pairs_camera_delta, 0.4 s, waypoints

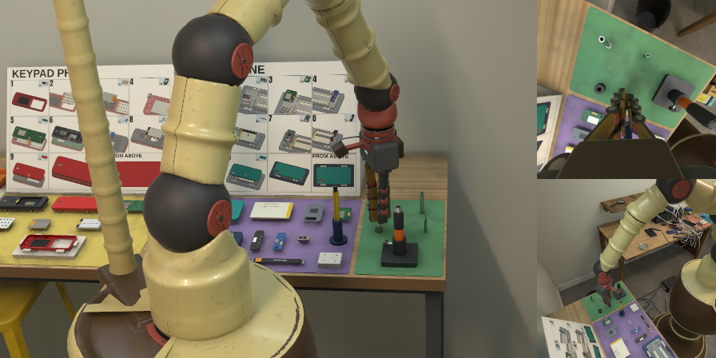R 231 71 1838, 9 87 49, 26 45 -85, 2. Camera 1021, -10 -87 -49

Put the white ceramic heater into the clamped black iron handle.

position x=-3 y=-86 z=-67 grip=-2
